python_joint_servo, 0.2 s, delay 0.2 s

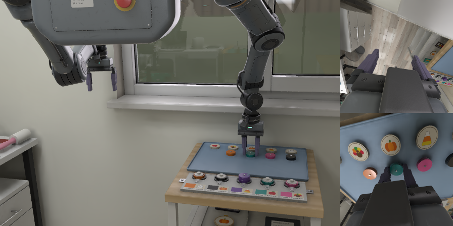R joints 59 31 -107 44 -48 3 118, 512 -373 22, 0 0 -100, -17 -99 0, 37. L joints 34 -5 11 73 -32 -109 25, 599 229 264, 0 0 -100, 0 -100 0, 94. Torso joints 699. Base. Camera -943 -260 586, 95 13 -27, 12 -99 -4
right.servo_j([1.027, 0.538, -1.860, 0.760, -0.842, 0.053, 2.056])
right.gripper.move(0.037)
left.servo_j([0.593, -0.089, 0.185, 1.281, -0.565, -1.905, 0.433])
left.gripper.move(0.094)
torso.move(0.699)
base.move(0.000, 0.000, 0.000)

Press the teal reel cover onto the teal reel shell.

right.servo_j([1.051, 0.654, -1.827, 0.965, -0.870, -0.034, 2.097])
right.gripper.move(0.028)
left.servo_j([0.590, -0.090, 0.186, 1.284, -0.565, -1.906, 0.434])
